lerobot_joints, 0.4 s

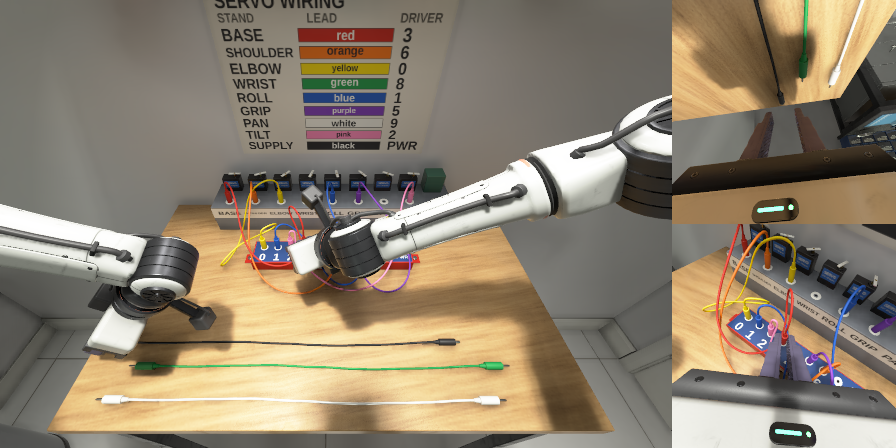R joints 95 12 -120 103 34 -49 93, 537 63 851, 62 35 -70, 50 -87 1, 11. L joints 104 42 -135 123 72 -99 -8, 345 384 849, 0 71 -71, -100 0 0, 40. Torso joints 337. Base. Head 0 46. Camera 150 0 1307, 70 0 -72, 0 -100 0
{"right_j1.pos": 95.0, "right_j2.pos": 12.2, "right_j3.pos": -119.7, "right_j4.pos": 102.9, "right_j5.pos": 33.9, "right_j6.pos": -49.4, "right_j7.pos": 92.7, "right_grip.pos": 8, "left_j1.pos": 104.5, "left_j2.pos": 42.1, "left_j3.pos": -135.0, "left_j4.pos": 123.4, "left_j5.pos": 72.0, "left_j6.pos": -99.4, "left_j7.pos": -8.0, "left_grip.pos": 31, "t1.pos": 336.8, "forward.pos": 0.0, "left.pos": 0.0, "turn_left.pos": 0.0, "pan.pos": 0.0, "tilt.pos": 45.7}

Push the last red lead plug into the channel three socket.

{"right_j1.pos": 95.1, "right_j2.pos": 12.0, "right_j3.pos": -119.8, "right_j4.pos": 102.6, "right_j5.pos": 34.8, "right_j6.pos": -49.1, "right_j7.pos": 92.2, "right_grip.pos": 20, "left_j1.pos": 104.4, "left_j2.pos": 42.1, "left_j3.pos": -135.0, "left_j4.pos": 123.4, "left_j5.pos": 72.0, "left_j6.pos": -99.3, "left_j7.pos": -8.0, "left_grip.pos": 31, "t1.pos": 336.8, "forward.pos": 0.0, "left.pos": 0.0, "turn_left.pos": 0.0, "pan.pos": 0.0, "tilt.pos": 45.7}
